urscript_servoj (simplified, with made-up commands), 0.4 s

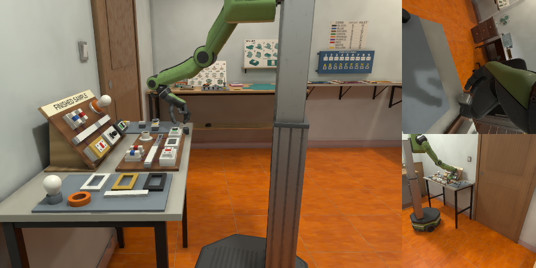R joints 28 6 43 -112 127, 388 -223 859, -24 42 -88, -79 -61 -7, 36, tips 15 21 125, 24 72 125, 7 73 125, -10 40 66. Torso joints 910. Base. Camera -52 1092 1200, 24 -93 -28, -97 -24 -1
servoj([0.4818, 0.1060, 0.7442, -1.9565, 2.2099])
rq_move(158)
set_thumb([0.015, 0.021, 0.125])
set_index([0.024, 0.072, 0.125])
set_middle([0.007, 0.073, 0.125])
set_ring([-0.010, 0.040, 0.066])
set_torso([0.910])
set_base([0.000, 0.000, 0.0000])

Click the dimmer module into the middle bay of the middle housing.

servoj([0.4952, 0.0824, 0.5996, -1.8745, 2.2339])
set_ring([-0.010, 0.041, 0.067])
set_base([0.000, 0.000, 0.0002])
